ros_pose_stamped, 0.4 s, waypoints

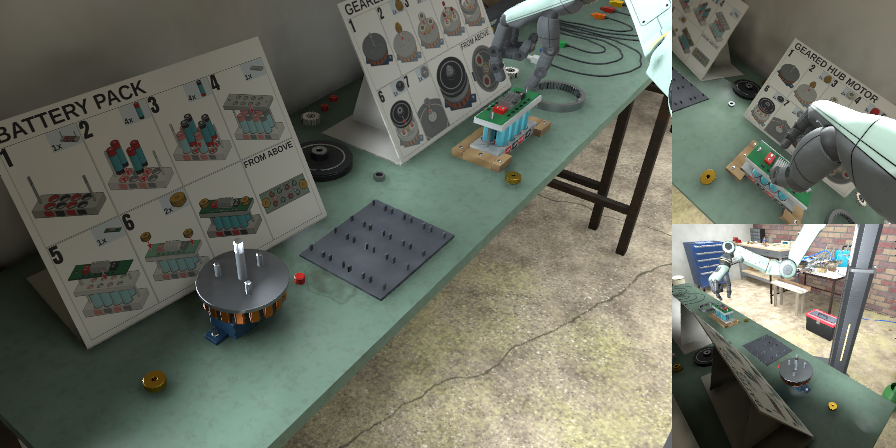R 589 242 150, -13 7 -99, 34 94 2, 20, tips 19 29 149, 20 84 149, 8 52 89, -13 48 80. Base. Camera -537 393 642, 79 12 -60, 14 -99 -1
pose: {position: {x: 0.5889, y: 0.2416, z: 0.1501}, orientation: {x: -0.171, y: -0.982, z: -0.023, w: 0.072}}
gripper: {position: 0.0200}
thumb: {thumb_x: 0.0194, thumb_y: 0.0289, thumb_z: 0.1486}
index: {index_x: 0.0198, index_y: 0.0842, index_z: 0.1495}
middle: {middle_x: 0.0078, middle_y: 0.0519, middle_z: 0.0888}
ring: {ring_x: -0.0131, ring_y: 0.0484, ring_z: 0.0798}
base: {forward: 0.0000, left: 0.0000, turn_left: 0.000}

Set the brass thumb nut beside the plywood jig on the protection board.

pose: {position: {x: 0.4922, y: 0.2371, z: 0.1098}, orientation: {x: 0.068, y: -0.997, z: -0.007, w: 0.022}}
gripper: {position: 0.0199}
thumb: {thumb_x: 0.0193, thumb_y: 0.0287, thumb_z: 0.1486}
index: {index_x: 0.0197, index_y: 0.0840, index_z: 0.1495}
middle: {middle_x: 0.0074, middle_y: 0.0523, middle_z: 0.0893}
ring: {ring_x: -0.0131, ring_y: 0.0483, ring_z: 0.0792}
